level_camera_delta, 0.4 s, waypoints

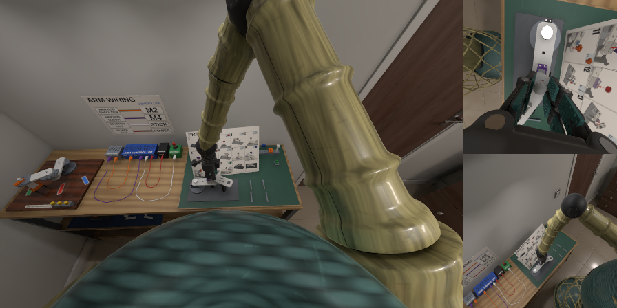R -105 721 416, 0 100 -1, 11 1 99, 25. Head 4 52. Camera 884, 0 79 61, 100 0 0

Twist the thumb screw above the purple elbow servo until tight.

R500499500500478500506 E501500
